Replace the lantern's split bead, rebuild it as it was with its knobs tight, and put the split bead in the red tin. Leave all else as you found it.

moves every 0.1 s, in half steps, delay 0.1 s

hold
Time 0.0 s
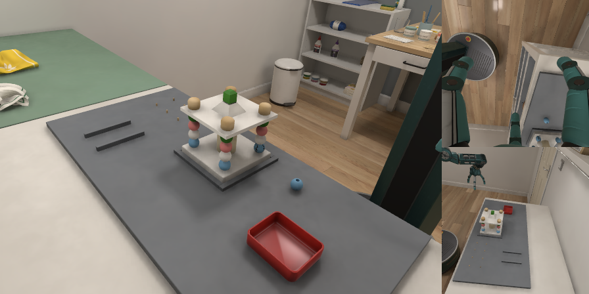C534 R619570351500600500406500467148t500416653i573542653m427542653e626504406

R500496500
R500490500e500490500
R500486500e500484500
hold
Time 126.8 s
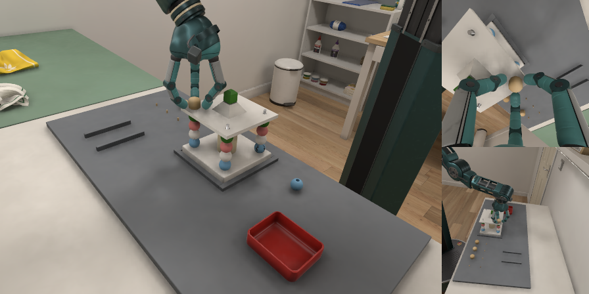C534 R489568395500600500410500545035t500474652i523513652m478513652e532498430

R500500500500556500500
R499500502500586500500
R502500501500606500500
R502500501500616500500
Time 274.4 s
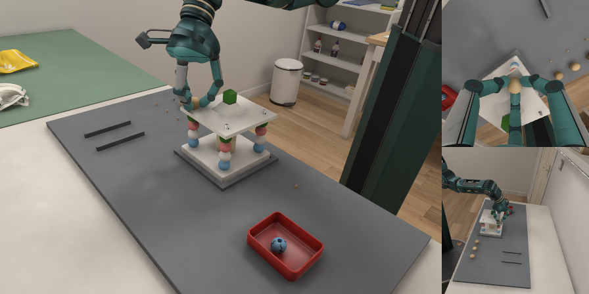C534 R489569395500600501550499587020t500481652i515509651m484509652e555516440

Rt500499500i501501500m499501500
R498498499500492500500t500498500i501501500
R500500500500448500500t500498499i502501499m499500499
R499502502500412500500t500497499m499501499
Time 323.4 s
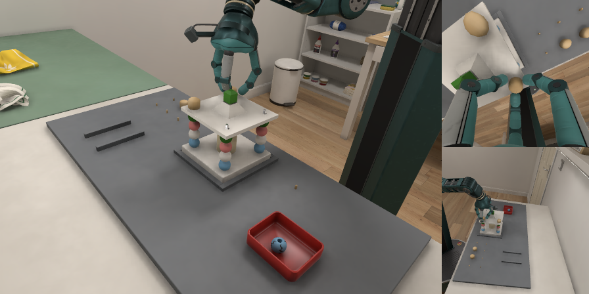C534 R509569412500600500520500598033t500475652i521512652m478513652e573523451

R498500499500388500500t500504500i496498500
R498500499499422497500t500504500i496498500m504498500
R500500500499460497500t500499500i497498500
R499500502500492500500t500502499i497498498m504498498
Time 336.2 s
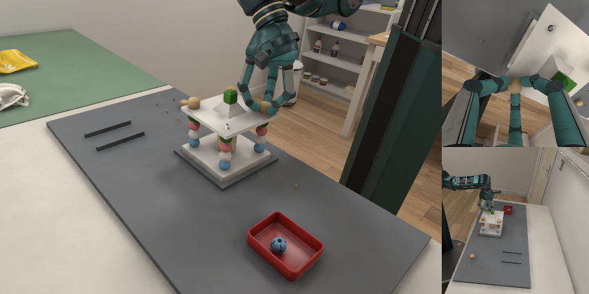C534 R525568392501600500435500576021t500481651i515509651m483510651e567521442

Rt500508496i489494495m513492493
Rt500507497i491495496m511493494
R500500500500506500500m511493494
R500500500502542501500m511493494
R500502500502582501500
R500502500499604502500i490495495m512492494
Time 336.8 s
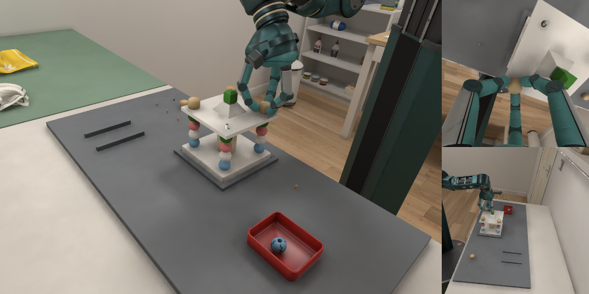C534 R525568392501600501450500587021t500481651i515509651m483510651e569521443

R500502500499608502500m512492494
R500502500499610502500t500509496i488494494m513491493
R501502498500606500500t500507497i490495495m511493494
R501500498499584502500t500502499i497498498m504498498
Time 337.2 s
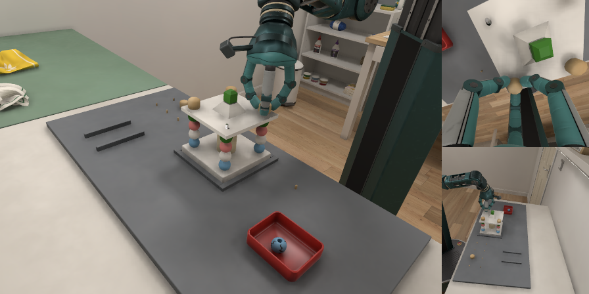C534 R525568393500600500525499597021t500481651i515509651m483510651e579524449

R499500497499556502500t500499500i501500500m499500500
R499502497499512502500t500498500i501501500
R501502498500470500500t500498500i501501500m499501500
R500500500501428498500t500497500i502501500m499501500
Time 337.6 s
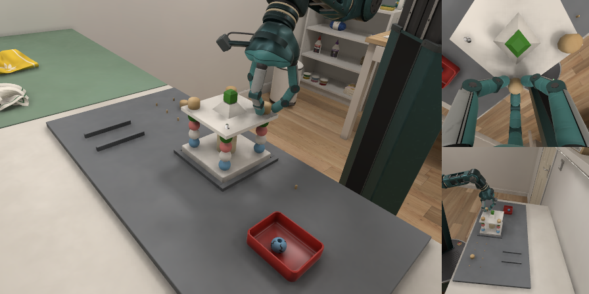C534 R525568392500600500551500586025t500479651i517510651m482511651e582524451

R500498500501400498500t500497500i502501500m498501500
R498496499500386500500t500499500
R500498500500382500500t500500501i500500501m501500501
R500498500498382499500t500502501i498499501m502499501
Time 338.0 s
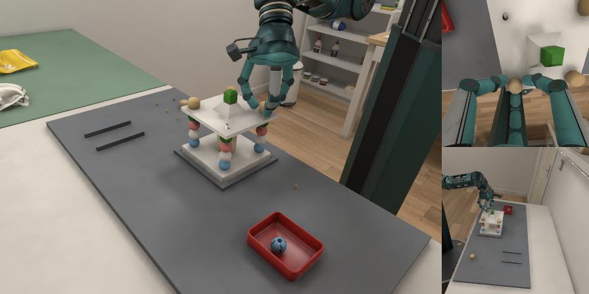C534 R526568392500600501483499598029t500477651i519511651m480512651e577523448

R500496500498388499500t500502501m503498501
R498496499500422500500t500503501i496498500m504498500
R500498500501460498500t500504501m504498500
R500500500501492498500t500500499i499499499m502499499
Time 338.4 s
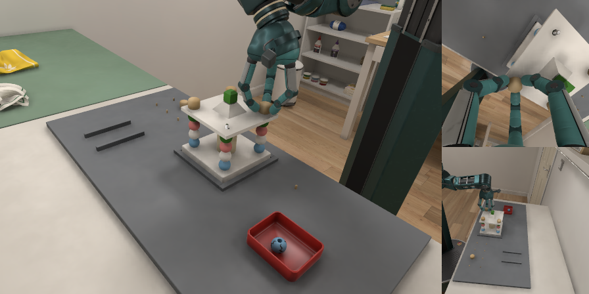C534 R526568392500600500426500567024t500479653i517510653m482510653e567520442

R500500500500516500500t500505497i492496496m508495496
R500502500502558501500t500511495i485491492m515491492
R500502500500596500500t500514493i481489489m519489488
R502500501500614500500t500513494i483490490m519489489
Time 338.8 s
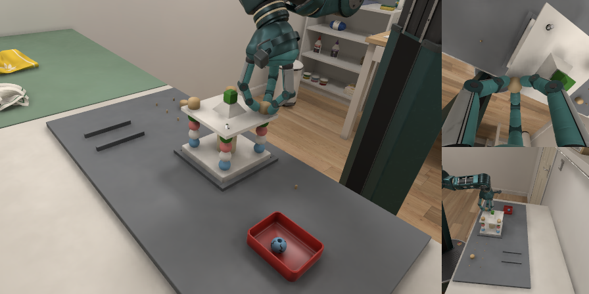C534 R525568392500600501444499583021t500481652i515509652m484510652e568521442

R502500501500618500500
R503500499499618502500t500513494i484491491
R503500499499612502500t500510496i488493494m514492493
R501500498499590502500t500503499i496498498m505497498
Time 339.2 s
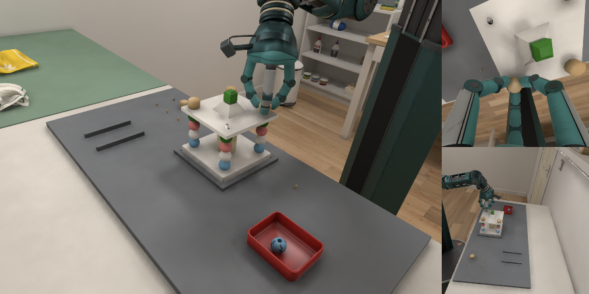C534 R526568393501600501523499597020t500481652i515508651m484509652e579524449

R501500498499560502500t500499500i501500500m499500500
R499500497499514502500t500499500
R499500497500470500500t500498500i501501500m499501500
R500502500500428500500t500498500i501501500m498501500
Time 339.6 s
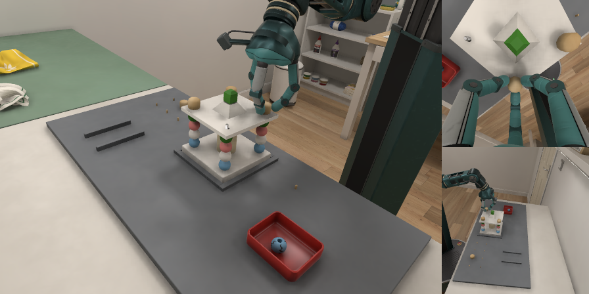C534 R526568393500600500551500586024t500479652i517510652m482510652e583524451

R500502500500400500500t500495500i504503500m495503500
R498500499500384500500t500496500i506503500
R498500499500382500500t500503500i499499500m503498500
R498500499500382500500t500504500m504498500
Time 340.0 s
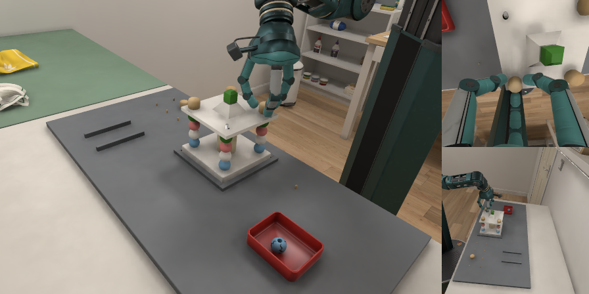C534 R526568393500600500482500598033t500474652i521512652m479512652e577523448

R498500499500390500500t500504500i497498500
R498498499498422499500t500504500i497498500m504498500
R500498500501460498500t500504500i497498500m501500500
R500500500501492498500t500501499i498499499m503498498
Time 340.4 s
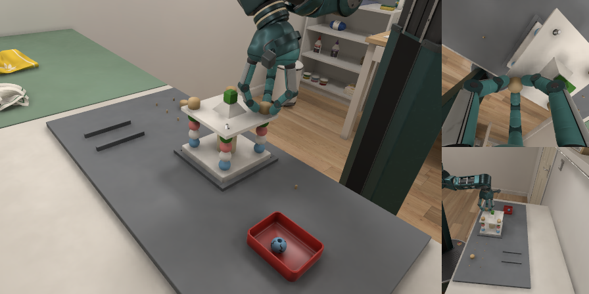C534 R526568392500600499426500567024t500480652i518510652m482510653e567520442

R500500500500516500500t500505497i493496496m510494495
R499500502500558500500t500509495i488493493m515492492
R499500502502594501500m514492493
R500500500500614500500i490494495
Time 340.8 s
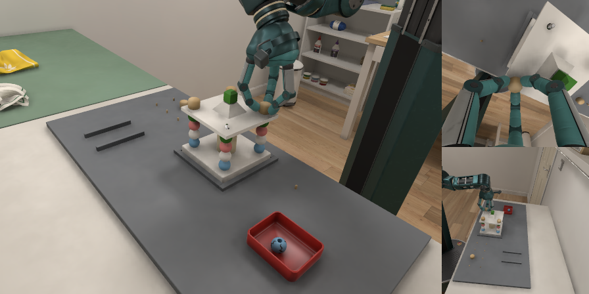C534 R526568393501600500444500583021t500481651i516509651m484509652e568521443

R500498500499618502500t500510495i488493494m514492492
R500498500499616502500t500512495i486492493m516491491
R500500500499612502500t500509496i489493494m513492493
R498498499497590501500t500503499i496498498m504497498
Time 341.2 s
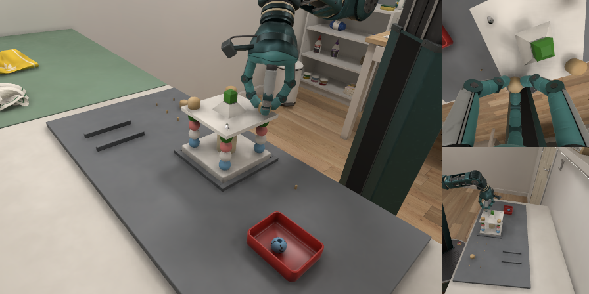C534 R526568393500600501523499597021t500481651i516509651m484509652e579524449

R498498499497560501500t500499500i501500500m499500500
R498500499500514500500t500498500i501501500m499501500
R500500500502470501500t500498500i502501500m499501500
R500502500503428499500t500497500i502501500m499501500
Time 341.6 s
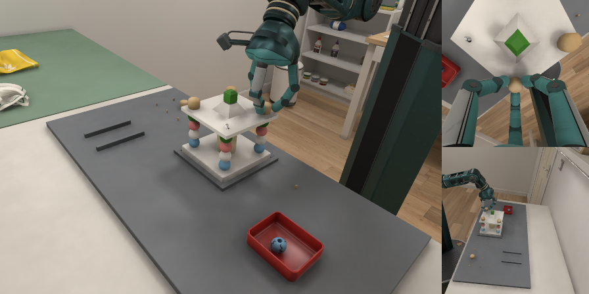C534 R526568392500600500551500586025t500479651i517510651m482511652e583524451

R500502500501398498500t500497500i503502500m497502500
R500500500498384499500t500497500m496502500
R500498500498382499500t500501501i500500501m503498500
R498500499500382500500t500503501i498499501
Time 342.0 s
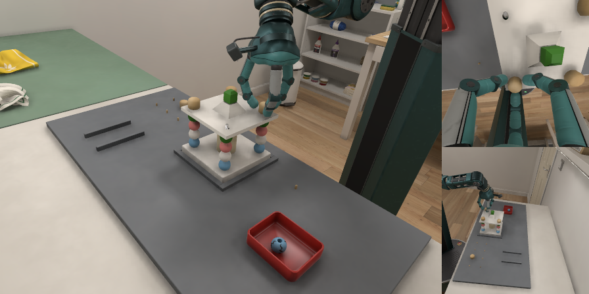C534 R526568393500600500482500598031t500476652i520512651m479512652e577523448

R498500499500390500500
R498500499500422500500t500505500i496498500m504498500
R500498500501460498500t500501500i499500500m501499500
R500498500501492498500t500506497i494496497m508496496
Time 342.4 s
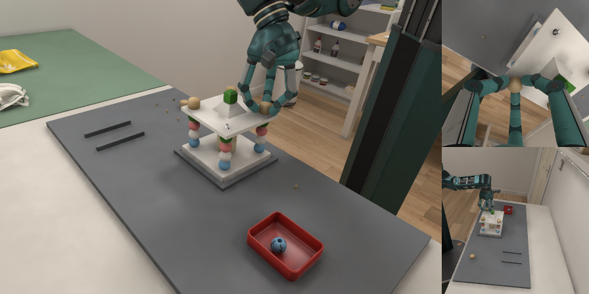C534 R526568392500600500426500567024t500479653i517510652m483510653e567520442

R500500500500510500500t500509495i489494494m513492492
Rt500510495i487493493m514492492
Rt500509496
R500498500500502500500
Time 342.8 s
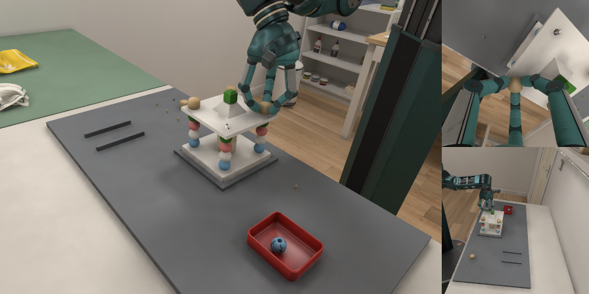C534 R526568392500600500427500569021t500481652i516509651m484509652e567520441

hold
hold
R499498502500546500500
R499500502500592500500
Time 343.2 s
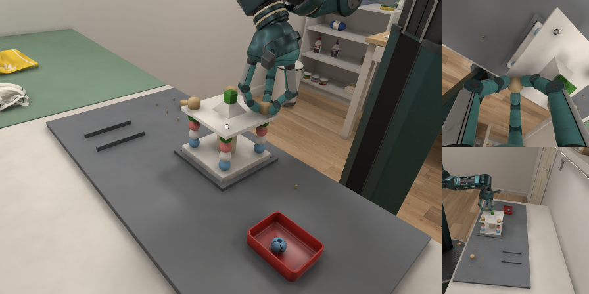C534 R526568392500600500429500571021t500481652i516509651m484509652e567520442

R499500502500616500500
R500498500500618500500t500510495i487493493m515492492
R500498500499618502500t500512495i486492493m517491491
R500500500499612502500t500510496i488494494m513492493
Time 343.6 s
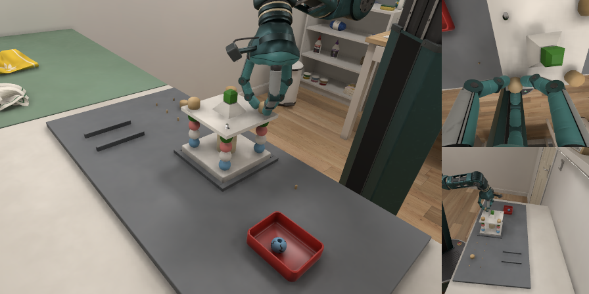C534 R526568393501600501503499600021t500481651i516509651m484509652e576523448

R500498500499590502500t500503499i496498498m505497498
R501498498499558502500t500499500i501500500m499500500
R501500498500512500500t500498500i501501500m499501500
R500500500500470500500t500498500i501501500m499501500
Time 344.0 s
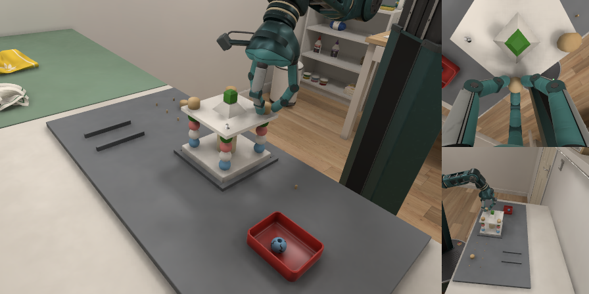C534 R526568392500600500555500584023t500480652i517510652m483510652e583524451

R499502502501428498500t500497500i501501500m498501500
R500500500500400500500t500496500i503502500m496502500
R498500499500386500500t500497500
R498500499500382500500t500502501i499499501m503498500
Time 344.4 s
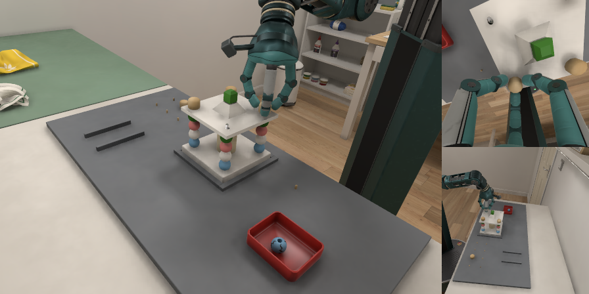C534 R526568393500600500504500600030t500476652i520511652m480512652e579524449

R498500499500382500500i497498501
R498500499499388497500t500504500
R500498500499422497500t500505500i496498500m501500500
R500498500500460500500t500504498i495497497m505497497
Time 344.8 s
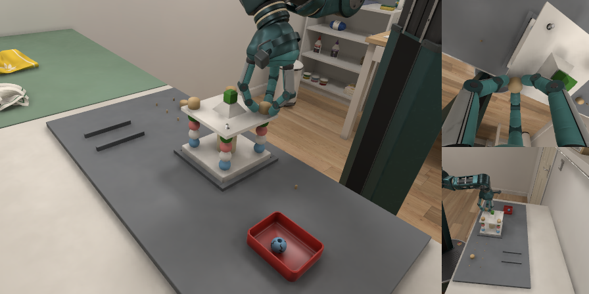C534 R526568393500600500430500572025t500479653i518510653m482510653e568521443

R500500500502492501500t500508496i489494494m512493494
R500500500502518501500t500509495i487493492m514492492
R500500500500558500500i488493493m513493493
R500500500500594500500i489494494
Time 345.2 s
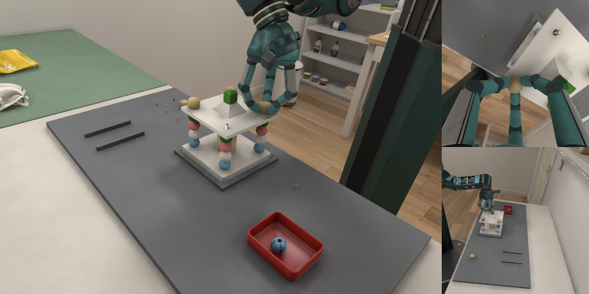C534 R526568392500600500431500572021t500481651i516509652m483510652e567520441

R502498501500614500500
R502498501500618500500i488493494m513492493
R502500501499616502500t500510495i486492492m515491492
R500500500499612502500t500508496i489493494m512493494
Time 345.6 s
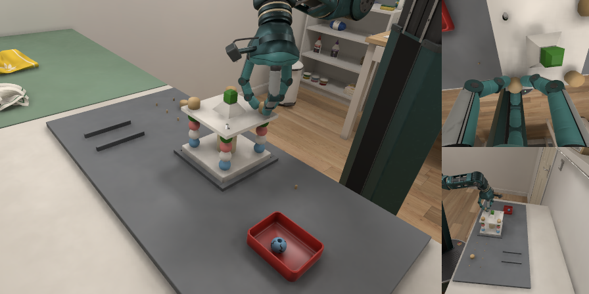C534 R526568393501600501503499600021t500481651i516509651m484509652e576523448

R500498500499590502500t500503499i496498498m504498498
R501498498499560502500t500499500i501500500m499500500
R501498498499514502500t500499500i501501500m499501500
R500500500500470500500t500498500i501501500m499501500
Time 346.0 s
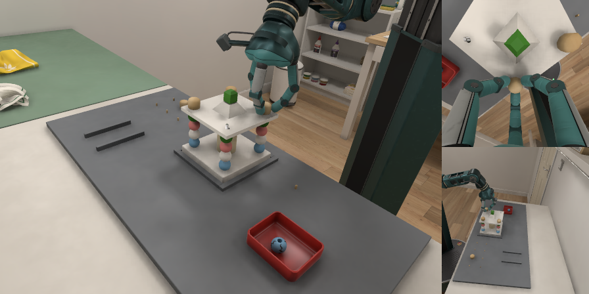C534 R526568392500600500555500583024t500480652i518510652m482510652e582524451

R499502502501428498500t500497500i501501500m498501500
R500502500501398498500t500495500i504502500m496502500
R500500500500384500500t500495500m496502500
R498498499500382500500t500501501i498499501m502499501
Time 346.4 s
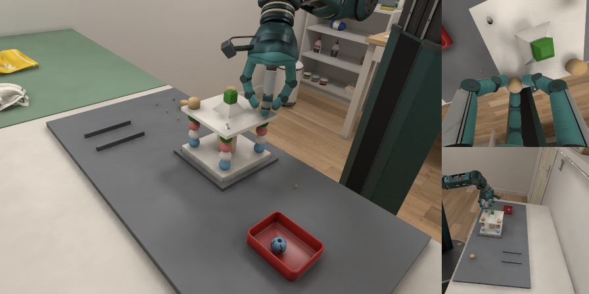C534 R526568393500600501503499600030t500476652i520512652m480512652e579524449

R498498499500382500500
R498500499498390499500m504498500
R500500500499422497500t500505500i496497500m505497500
R500500500501460498500t500505500
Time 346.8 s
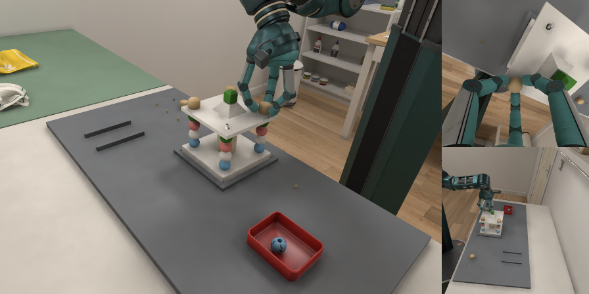C534 R526568393500600500431500572026t500478652i518510653m482511653e568521443

R500498500500492500500t500503498i495497497m506497497
R500500500500516500500t500507496i489494493m512493493
R500500500500558500500t500511494i484491491m516491490
R500500500502594501500m516491491
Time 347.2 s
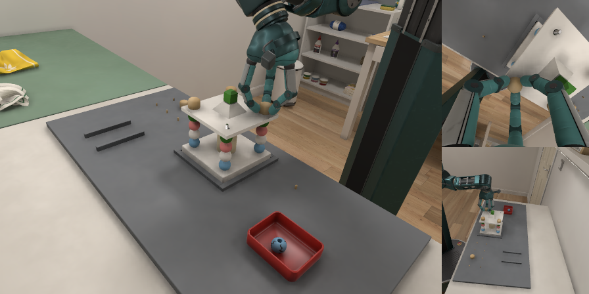C534 R526568393500600500430500572021t500481652i516509652m484510652e567520442

R500498500500614500500t500511495
R500498500499618502500t500512494i484491491m517490490
R502498501499618502500t500513494i483490490m518489489
R500498500499612502500t500510496i487492493m514492493
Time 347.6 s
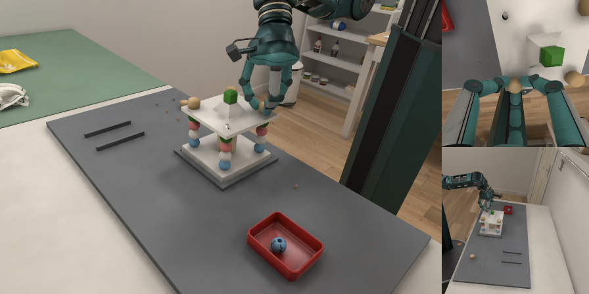C534 R526568393500600501503499600020t500481651i515509652m484509652e576523448

R501498498497590501500t500503499i495497498m505497498
R499498497497558501500t500499500i501500500m499500500
R500498500500512500500t500499500i501501500m499501500
R500500500500470500500t500498500i501501500m499501500
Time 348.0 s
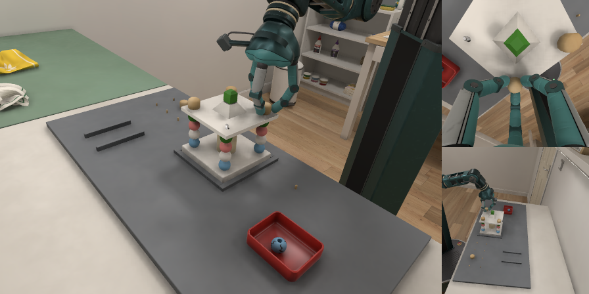C534 R526568393500600499555500584023t500480652i517510652m482510653e583524451

R500500500503428499500t500498500i502501500m499501500
R500502500503400499500t500495500i505503500m495503500
R498500499500386500500t500494500i505503500
R498500499498382499500t500502501i497498500m504498500
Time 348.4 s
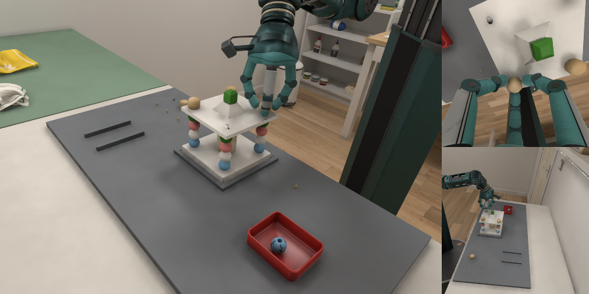C534 R526568393500600501503499600031t500476652i520512652m479512653e579524449

R500500500498382499500t500504501i496498500m505497500
R500500500501390498500
R498500499501422498500t500506500i496498500m504498500
R499498497501460498500t500505498i495497498m506497497
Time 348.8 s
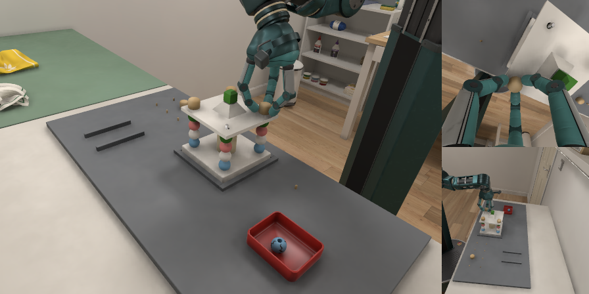C534 R526568393500600500431500572025t500478653i518510653m483510653e569521443

R500498500500492500500t500509495i489494494m513493493
R500500500500510500500t500509495i487493493m515491491
hold
R500498500m514492493
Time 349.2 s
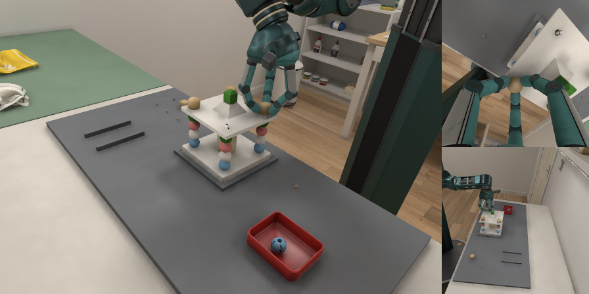C534 R526568392500600500427500568021t500481652i516509652m484509652e566520441

hold
hold
R500498500500548500500
R499498502500594500500
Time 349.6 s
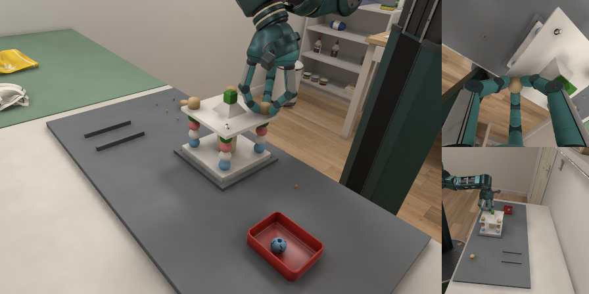C534 R526568392500600500429500571021t500481652i516509652m484509652e566520441

R499498502499616502500
R500498500499616502500t500510495i486493492m516491491
R500500500499616502500t500511495i484492491m517490490
R500500500500612500500t500509496i487493493m514492492
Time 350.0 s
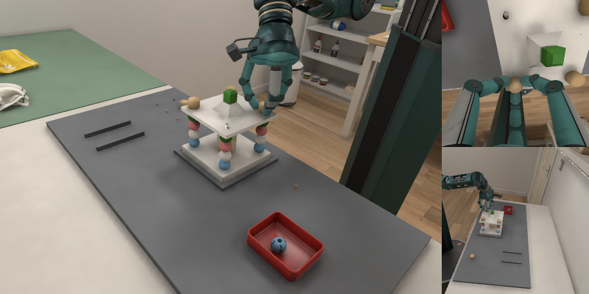C534 R526568393500600500502500600021t500481652i516509652m484509652e576523448

R500498500499590502500t500503499i496498498m505497498
R499498497499560502500t500499500i501500500m499500500
R498498499500514500500t500498500i501501500m499501500
R500500500500470500500t500498500i501501500m499501500
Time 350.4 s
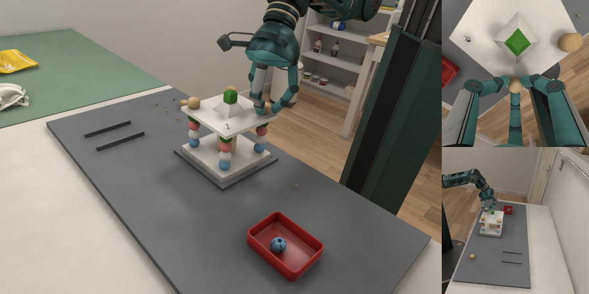C534 R526568392500600500555500584024t500480652i517510652m482510653e583524451

R501502503500428500500t500497500i502501500m498501500
R499502502500400500500t500495500i505503500m495503499
R498500499500384500500i505503500
R499500497500382500500t500502501i498499501m504498500
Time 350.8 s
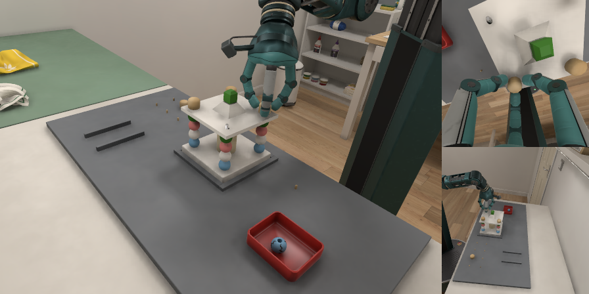C534 R526568393500600500504500600031t500475652i520512652m479512652e579524449

R498500499501382498500i497498500m504498500
R500498500501390498500t500504500i496498500
R500498500499422497500t500506500i495497500m504498500
R500500500499460497500t500504498i495497498m505497498
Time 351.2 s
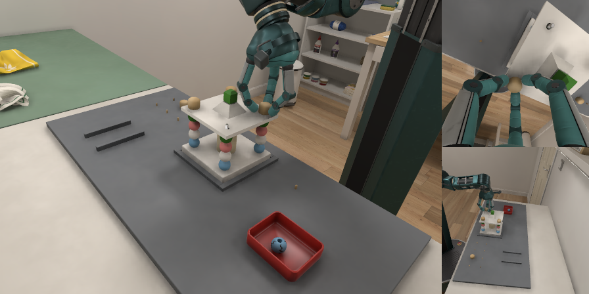C534 R526568392500600500431500572026t500479653i518511652m482511652e568521443

R500500500500492500500t500508496i489494494m511494494
R499500502502516501500t500513493i484491490m518490490
R499500502502558501500t500514493i483490490m518489489
R499498502500594500500m518490490
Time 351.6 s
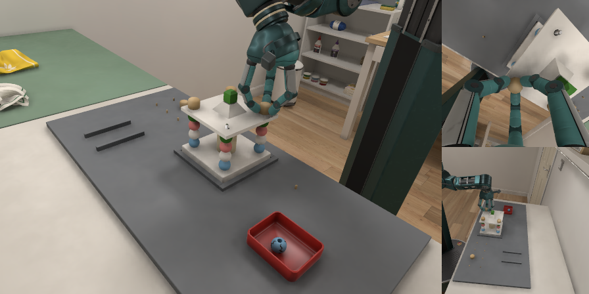C534 R526568392500600501430500572020t500481651i515509651m484509652e566520441

R502498501499614502500t500513494
R502498501499618502500
R502498501499618502500
R502498501500612500500t500510496i488493494m514492493
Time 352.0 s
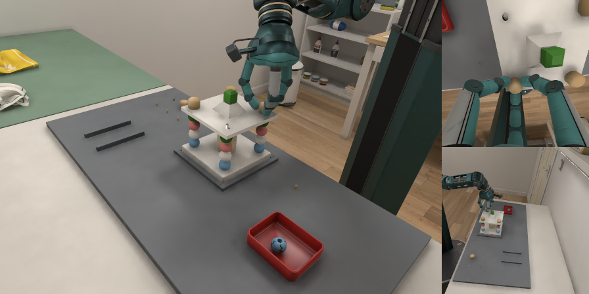C534 R526568393500600501503499600020t500481651i515509651m484509652e576523448

R501498498499590502500t500503499i496498498m505497498
R501498498499558502500t500499500i501500500m499500500
R501498498499512502500t500499500
R500500500500470500500t500498500i501501500m499501500
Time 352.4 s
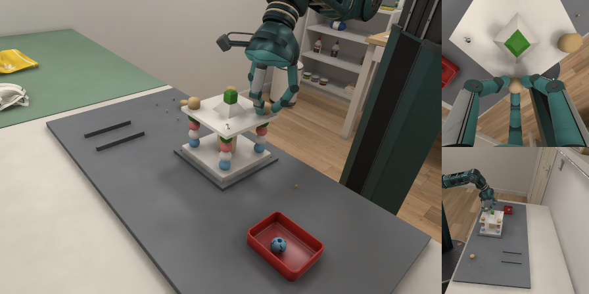C534 R526568393500600500555500584023t500480652i517510652m482510652e582524451

R500502500500428500500t500498499i501501499m498501499
R500502500500400500500t500495500i504502500m496503500
R498500499500386500500i505503500
R498498499500382500500t500501501i500500501m501499501
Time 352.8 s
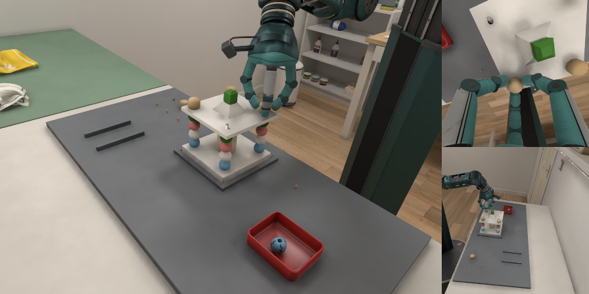C534 R526568393500600500503500600030t500476652i519511652m479512652e579524449

R498498499500382500500i497498501
R500500500500388500500t500504500m504498500
R500500500501422498500t500504500i496498500m505497500
R500500500501460498500t500504500i496498500
